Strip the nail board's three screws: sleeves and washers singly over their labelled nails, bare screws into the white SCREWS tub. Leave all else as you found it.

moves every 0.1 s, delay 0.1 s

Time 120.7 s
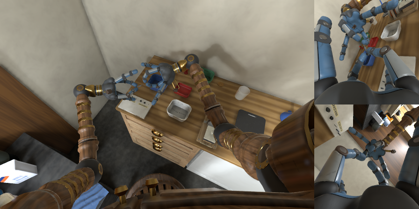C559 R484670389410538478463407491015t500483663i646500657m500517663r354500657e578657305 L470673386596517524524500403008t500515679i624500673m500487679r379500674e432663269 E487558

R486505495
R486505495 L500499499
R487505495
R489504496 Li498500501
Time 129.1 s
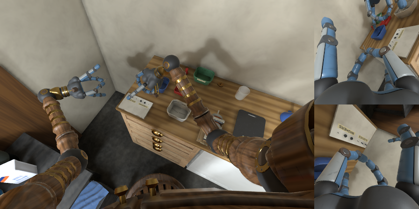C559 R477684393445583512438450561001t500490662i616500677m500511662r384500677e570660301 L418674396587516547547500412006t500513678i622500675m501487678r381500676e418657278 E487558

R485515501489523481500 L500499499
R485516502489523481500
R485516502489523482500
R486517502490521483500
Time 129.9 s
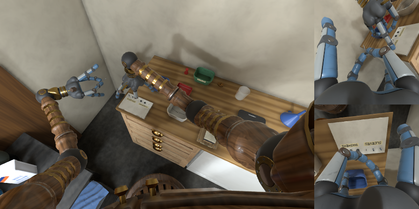C560 R467703394499600500479500598001t500490662i616500677m500511662r384500677e547644326 L417675396586517548549500413006t500513678i622500675m501487678r381500676e418657277 E487558

R502521499
R502513499
R501507499e500498503
R501503499
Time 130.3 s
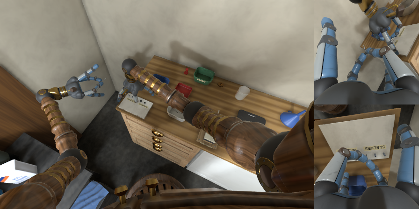C560 R466713395500600500479500598001t500490662i616500677m500511662r384500677e545645325 L417675396586517548549500413006t500513678i622500675m501487678r381500676e417657277 E487558

hold
R501499499
R501499499500501500500
hold
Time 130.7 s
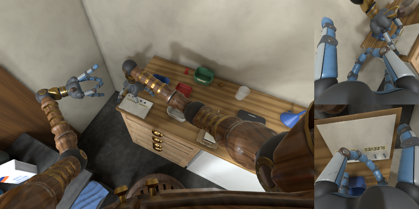C560 R467714395500600500479500598001t500490662i616500677m500511662r384500677e546645325 L417675396586517548549500413006t500513678i622500675m501487678r381500676e418657277 E487558

hold
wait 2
L502499499
R502499500 L503498499
hold
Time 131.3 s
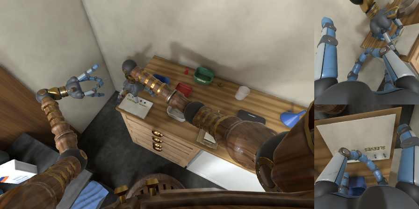C560 R467714395500600500480500598001t500490662i616500677m500511662r384500677e545644325 L417675396586517548549500413006t500513678i622500675m501487678r381500676e418657277 E487558

hold
hold
hold
hold
hold
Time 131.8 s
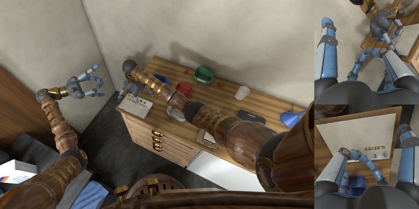C560 R467714395500600500480500598001t500490662i616500677m500511662r384500677e546644326 L417674396586517548549500413006t500513678i622500675m501487678r381500676e418657277 E487558

hold
R501500498
R501501498
R501503499
R501504499
R501504499
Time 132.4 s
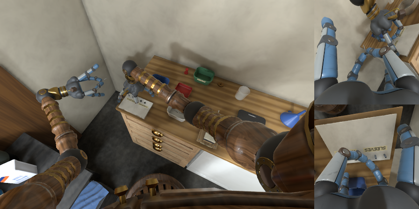C560 R467715395500600500480500598001t500490662i616500677m500511662r384500677e545645325 L417674396586517548549500413006t500513678i622500675m501487678r381500676e418657277 E487558

R501503499 Li507500496m498518489r501500500
R501502499
Lm499518489r502500500
Lr503500501
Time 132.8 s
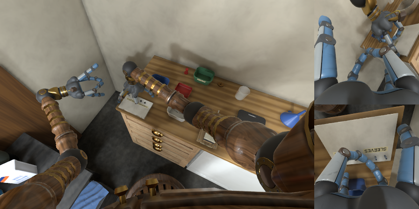C560 R467716395500600500480500598001t500490662i616500677m500511662r384500677e545645325 L417674396586517548549500413006t500513678i627500673m499487678r382500676e418657277 E487558

hold
hold
Rt500502499m500497498
Rt500499500m500499500
